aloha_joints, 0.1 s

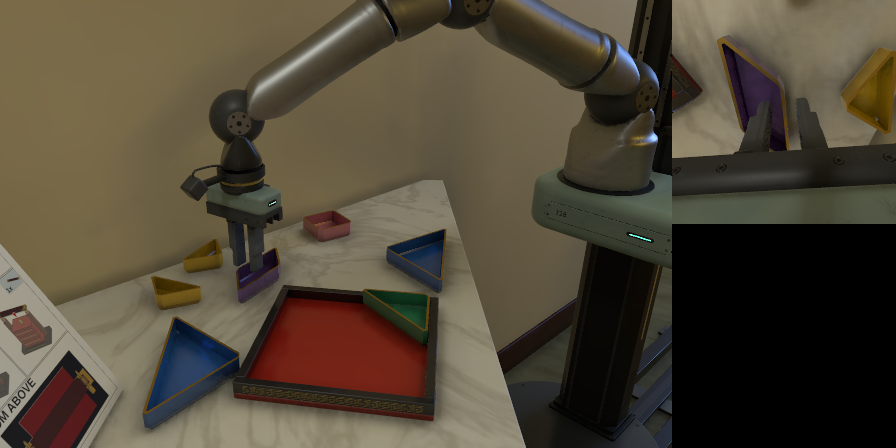R joints 18 58 -11 65 11 58 -43, 652 -263 31, 0 0 -100, 24 -97 0, 24. Torso joints 493. Camera 1093 437 449, -61 -68 -40, -74 67 -1
[0.308, 1.014, -0.188, 1.127, 0.185, 1.016, -0.752, 0.22, 0.493]

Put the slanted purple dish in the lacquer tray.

[0.308, 1.014, -0.188, 1.127, 0.185, 1.016, -0.752, 0.00, 0.493]
